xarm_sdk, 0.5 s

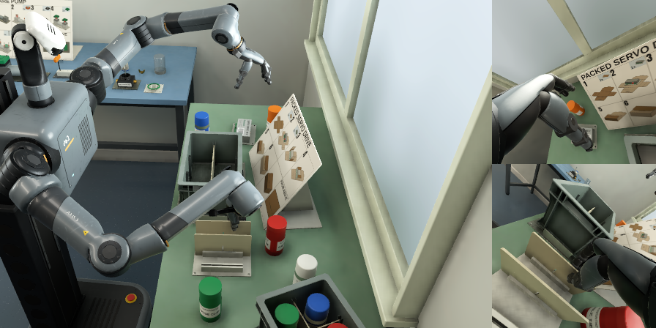R 586 -62 929, 1 0 -100, -22 98 0, 0, tips 17 40 123, 24 54 125, 6 53 124, -13 50 121. L 604 390 1173, 0 1 -100, -87 -50 0, 96, tips 17 13 122, 29 -106 123, 6 -107 125, -18 -107 121. Base. Camera 649 -1011 1894, -3 79 -61, 100 7 4
right.set_servo_cartesian([585.7, -62.2, 929.1, -179.9, 0.3, -167.4])
right.set_gripper_position(0)
right.move_thumb(17.0, 39.6, 122.7)
right.move_index(24.1, 54.2, 124.5)
right.move_middle(5.6, 52.7, 123.5)
right.move_ring(-12.9, 50.5, 121.2)
left.set_servo_cartesian([603.6, 390.1, 1173.1, -180.0, 0.5, -60.1])
left.set_gripper_position(850)
left.move_thumb(16.9, 12.6, 122.0)
left.move_index(29.1, -106.0, 123.5)
left.move_middle(5.6, -106.9, 124.6)
left.move_ring(-18.0, -107.0, 121.0)
base.move(0.0, 0.0, 0.0)

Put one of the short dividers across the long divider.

right.set_servo_cartesian([584.9, -60.4, 1013.5, -179.9, 0.3, -167.3])
right.move_thumb(22.1, 71.4, 106.1)
right.move_index(22.1, 32.2, 113.5)
right.move_middle(5.6, 43.7, 118.5)
right.move_ring(-12.9, 45.4, 119.0)
left.set_servo_cartesian([603.3, 389.9, 1173.3, -180.0, 0.5, -60.1])
